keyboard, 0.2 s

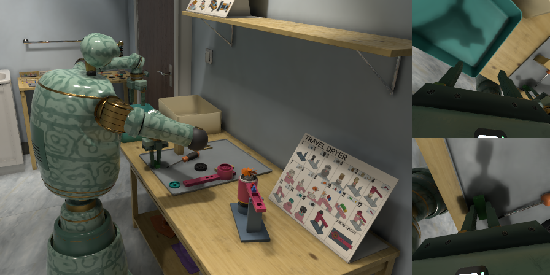R -209 764 1561, 0 100 1, 87 0 50, 21. L -343 582 1899, 0 100 0, 74 0 -67, 80. Base. Camera 792, 1 38 93, 100 -3 0

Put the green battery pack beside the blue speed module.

R> d6 r10 s8 e1 x6
